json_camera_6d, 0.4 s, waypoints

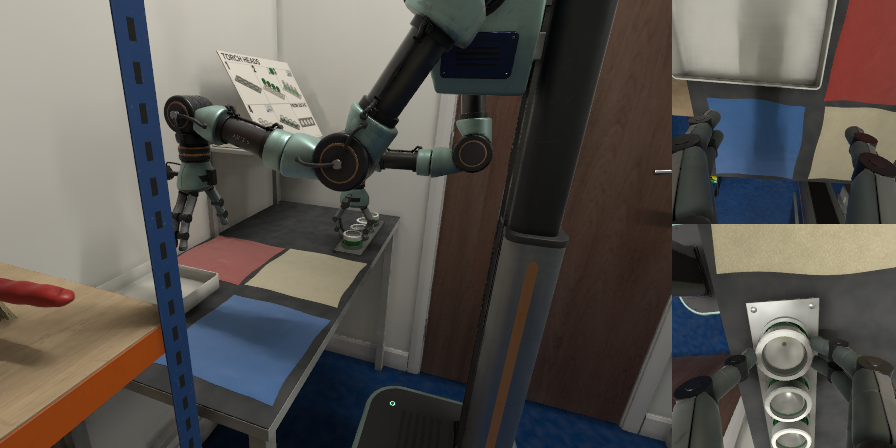R 53 28 1136, -3 94 34, -93 -15 33, 54, tips 0 -36 146, 12 34 146, -12 35 146. L -282 12 765, -3 94 34, 32 -31 90, 126, tips 0 75 145, 12 -74 147, -12 -74 147. Base. Camera 1216, 3 -94 -34
{"right": {"position": [0.053, 0.028, 1.136], "rotation": [-0.356, 0.311, -0.881, -0.934, -0.147, 0.326], "gripper": 0.054, "thumb": [0.000, -0.036, 0.146], "index": [0.012, 0.034, 0.146], "middle": [-0.012, 0.035, 0.146]}, "left": {"position": [-0.282, 0.012, 0.765], "rotation": [-0.948, -0.133, 0.289, 0.317, -0.314, 0.895], "gripper": 0.126, "thumb": [0.000, 0.075, 0.145], "index": [0.012, -0.074, 0.147], "middle": [-0.012, -0.074, 0.147]}, "base": [0.000, 0.000, 0.000]}

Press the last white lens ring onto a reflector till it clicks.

{"right": {"position": [0.053, 0.029, 1.136], "rotation": [-0.356, 0.311, -0.881, -0.934, -0.147, 0.325], "gripper": 0.038, "thumb": [0.000, -0.015, 0.141], "index": [0.012, 0.019, 0.143], "middle": [-0.012, 0.019, 0.143]}, "left": {"position": [-0.282, 0.012, 0.766], "rotation": [-0.948, -0.134, 0.288, 0.317, -0.314, 0.895], "gripper": 0.126, "thumb": [0.000, 0.075, 0.145], "index": [0.012, -0.074, 0.147], "middle": [-0.012, -0.074, 0.147]}, "base": [0.000, 0.000, 0.000]}
